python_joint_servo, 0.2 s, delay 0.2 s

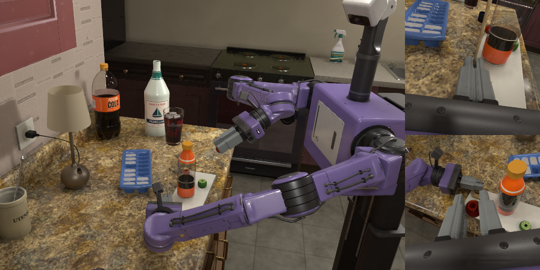R joints 91 14 100 118 -2 118 44, 478 79 227, 83 19 -53, 22 -98 0, 22. L joints 86 24 56 42 46 -94 94, 628 100 58, -9 -97 -21, -100 9 0, 3. Torso joints 766. Base. Camera 636 1035 701, -10 -90 -42, -99 9 5
right.servo_j([1.596, 0.243, 1.750, 2.051, -0.038, 2.061, 0.762])
right.gripper.move(0.022)
left.servo_j([1.501, 0.428, 0.982, 0.735, 0.796, -1.633, 1.638])
left.gripper.move(0.003)
torso.move(0.766)
base.move(0.000, 0.000, 0.000)

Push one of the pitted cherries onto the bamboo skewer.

right.servo_j([1.600, 0.239, 1.752, 2.049, -0.036, 2.063, 0.760])
right.gripper.move(0.021)
left.servo_j([1.645, 0.585, 0.947, 1.062, 0.719, -1.404, 1.549])
left.gripper.move(0.000)
torso.move(0.764)
